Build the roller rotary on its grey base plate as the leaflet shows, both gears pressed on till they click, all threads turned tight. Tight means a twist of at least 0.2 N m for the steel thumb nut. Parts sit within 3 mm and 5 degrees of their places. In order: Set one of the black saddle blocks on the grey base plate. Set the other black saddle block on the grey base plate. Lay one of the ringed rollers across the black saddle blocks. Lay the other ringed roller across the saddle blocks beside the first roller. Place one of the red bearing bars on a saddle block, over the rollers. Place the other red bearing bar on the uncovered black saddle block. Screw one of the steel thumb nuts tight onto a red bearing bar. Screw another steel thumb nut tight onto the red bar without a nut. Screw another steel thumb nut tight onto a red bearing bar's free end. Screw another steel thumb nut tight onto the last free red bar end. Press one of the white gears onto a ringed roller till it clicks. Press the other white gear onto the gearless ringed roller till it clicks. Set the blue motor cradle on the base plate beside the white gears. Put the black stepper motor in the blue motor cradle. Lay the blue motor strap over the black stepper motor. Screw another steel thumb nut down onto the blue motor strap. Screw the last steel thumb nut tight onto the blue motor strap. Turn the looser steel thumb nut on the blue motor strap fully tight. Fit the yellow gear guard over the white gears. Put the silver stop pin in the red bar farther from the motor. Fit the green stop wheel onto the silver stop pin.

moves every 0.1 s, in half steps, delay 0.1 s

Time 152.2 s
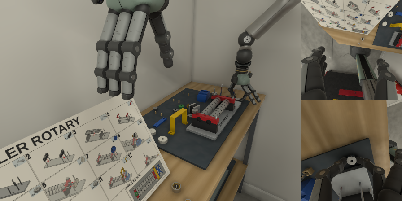C525 R613609475500600499559499420020t500481645i523601630m500518646r477601631e657479459 L496519319500600500555500583126t500576645i523426647m500426647r477426647e496428247

R499484497t500513495i500494505r500494505
R501468498499498502500i500494505r500493505
R500446496499490502500i500493505r500493504
R495424493500478500500t500512496i500493505r500493504
R492402486500460500500r500493504
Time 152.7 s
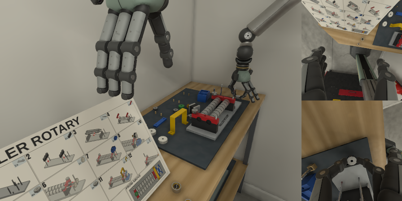C525 R613603475499600498562499421018t500481644i523592638m500517646r477591638e661476458 L496519319500600500555500583126t500576645i523426647m500426647r477426647e496428247

R490392481500444500500i500495503r500493504
R484396471502436501500i500498501r500493504
R473406458500432500500r500494503
R461430442500432500500i500498501r500495503
R451456427500432500500
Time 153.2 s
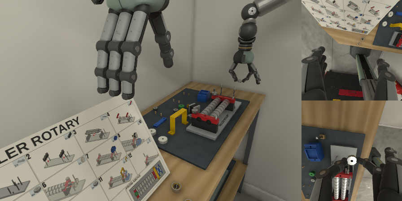C525 R608575468499600499594501467018t500481645i523586641m500517646r477580644e672470454 L496519319500600500555500583126t500576645i523426647m500426647r477426647e496428247

R445484414500432500500
R444508412500432500500i500497501e439504528
R454538426500442500500e430506527
R465556444499452502500
R481556464499468502500i500496502
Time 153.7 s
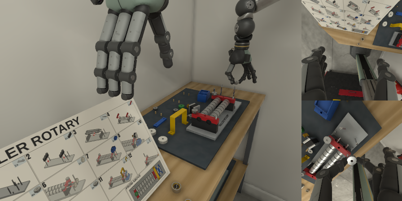C525 R594578447500600499597500525018t500481645i523582643m500517646r477578645e657472460 L496519319500600500555500583126t500576645i523426647m500426647r477426647e496428247

R492542482500482500500
R499520493
R502506497
hold
R501498498499500502500
